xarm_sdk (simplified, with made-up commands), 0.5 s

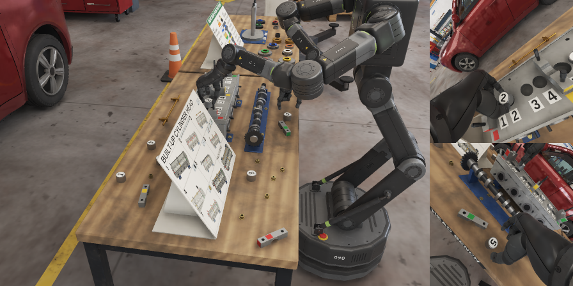R 294 70 67, -1 1 -100, 95 30 0, 40, tips 15 9 125, 15 85 126, 7 43 74, -10 40 66, -21 39 60. L 607 228 152, 0 0 -100, -100 1 0, 17, tips 16 -23 124, 15 -65 125, 7 -45 63, -10 -43 56, -22 -42 51. Base. Camera 332 1588 860, 15 -82 -55, -99 -17 -1
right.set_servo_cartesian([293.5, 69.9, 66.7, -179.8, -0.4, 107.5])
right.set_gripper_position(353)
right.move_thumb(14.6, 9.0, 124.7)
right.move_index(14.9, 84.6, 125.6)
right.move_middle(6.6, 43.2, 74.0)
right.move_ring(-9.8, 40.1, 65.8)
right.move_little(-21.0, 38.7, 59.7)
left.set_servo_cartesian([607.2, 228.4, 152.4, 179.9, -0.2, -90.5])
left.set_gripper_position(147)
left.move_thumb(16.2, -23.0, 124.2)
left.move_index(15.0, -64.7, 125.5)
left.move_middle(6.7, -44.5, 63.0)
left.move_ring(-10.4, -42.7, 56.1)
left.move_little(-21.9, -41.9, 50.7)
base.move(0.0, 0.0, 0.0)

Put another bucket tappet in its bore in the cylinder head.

right.set_servo_cartesian([293.5, 69.8, 66.7, -179.8, -0.4, 107.5])
right.set_gripper_position(355)
right.move_thumb(14.6, 9.2, 124.7)
right.move_index(14.8, 84.8, 125.6)
right.move_middle(6.6, 43.2, 74.1)
right.move_ring(-9.9, 40.2, 65.0)
right.move_little(-20.7, 38.6, 59.8)
left.set_servo_cartesian([607.8, 231.8, 142.9, 180.0, -0.3, -90.5])
left.set_gripper_position(14)
left.move_thumb(17.2, -41.0, 120.2)
left.move_index(17.6, -48.4, 120.4)
left.move_ring(-10.6, -43.0, 56.0)
left.move_little(-21.5, -41.9, 50.6)
